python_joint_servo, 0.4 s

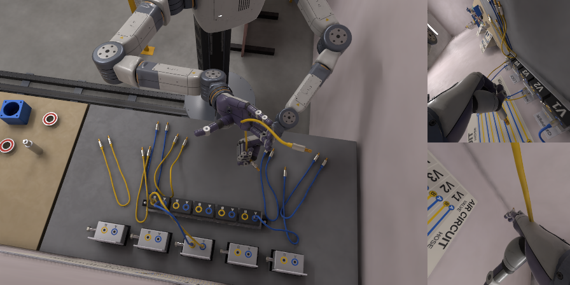R joints 100 48 -88 101 -18 -53 3, 717 -254 528, 70 -58 41, 57 80 16, 96, tips 15 -36 107, 21 129 108, 4 130 109, -12 130 105, -30 124 85. L joints 78 10 -97 66 5 14 -9, 683 -177 157, 82 -55 -19, 56 83 3, 0, tips 35 -67 100, 20 -41 63, 5 -40 64, -10 -38 58, -22 -37 54. Torso joints 709. Base. Camera 962 -377 1184, -36 12 -92, 34 94 -1
right.servo_j([1.738, 0.838, -1.539, 1.755, -0.312, -0.917, 0.045])
right.gripper.move(0.096)
right.move_thumb(0.015, -0.036, 0.107)
right.move_index(0.021, 0.129, 0.108)
right.move_middle(0.004, 0.130, 0.109)
right.move_ring(-0.012, 0.130, 0.105)
right.move_little(-0.030, 0.124, 0.085)
left.servo_j([1.362, 0.175, -1.695, 1.147, 0.080, 0.249, -0.163])
left.gripper.move(0.000)
left.move_thumb(0.035, -0.067, 0.100)
left.move_index(0.020, -0.041, 0.063)
left.move_middle(0.005, -0.040, 0.064)
left.move_ring(-0.010, -0.038, 0.058)
left.move_little(-0.022, -0.037, 0.054)
torso.move(0.709)
base.move(0.000, 0.000, 0.000)

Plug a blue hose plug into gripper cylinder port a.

right.servo_j([1.787, 0.829, -1.519, 1.733, -0.187, -0.907, 0.003])
right.move_index(0.021, 0.130, 0.107)
right.move_ring(-0.012, 0.129, 0.105)
right.move_little(-0.031, 0.123, 0.085)
left.servo_j([1.306, 0.179, -1.652, 1.137, 0.056, 0.262, -0.223])
left.move_thumb(0.033, -0.068, 0.100)
left.move_index(0.022, -0.042, 0.063)
left.move_middle(0.006, -0.040, 0.064)
